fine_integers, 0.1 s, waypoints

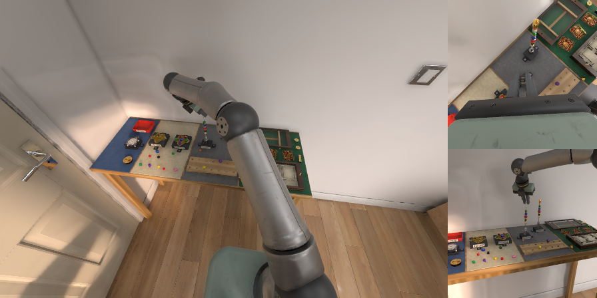R 660 357 230, 39 -32 -86, -64 -77 0, 12. Camera 10 161 743, 65 10 -76, 15 -99 0
65987,35666,23029,26972,-9840,7379,1191

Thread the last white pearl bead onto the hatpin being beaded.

65984,35653,22623,26896,-10001,7349,893
